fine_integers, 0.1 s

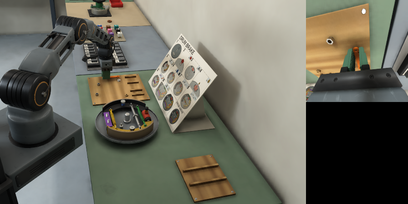R 629 192 24, -1 0 -100, 63 77 -1, 15. Base. Camera -394 -749 807, 70 44 -56, 57 -82 7
62919,19224,2392,-10557,-29553,91,1460,0,0,0

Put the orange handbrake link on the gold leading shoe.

60819,16594,4667,-11009,-29381,101,760,-2,0,-2
